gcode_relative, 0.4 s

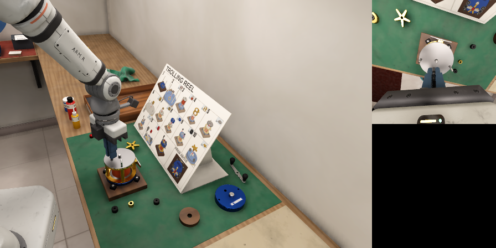R 323 266 927, 0 0 -100, 59 -81 0, 7. Base. Camera 365 -365 1450, 23 80 -55, 97 -23 7

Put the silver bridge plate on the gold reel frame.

G91 G1 X0.0 Y0.1 Z-1.3 A0.0 B0.0 C0.0 S18.8
